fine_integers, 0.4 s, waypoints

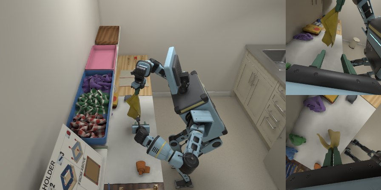R 486 -5 382, 11 -11 -99, -68 -74 0, 5. L 470 227 294, 0 -91 -42, -100 0 1, 51. Base. Camera 518 1239 1348, -5 -78 -62, -100 5 2
48639,-455,38185,28635,-11184,2217,461,47023,22745,29358,15238,-15118,9643,5109,0,0,0

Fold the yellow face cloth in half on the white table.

48202,-1236,38385,29900,-7870,2333,477,46995,22146,29758,15168,-15011,9679,5109,13,-57,-5
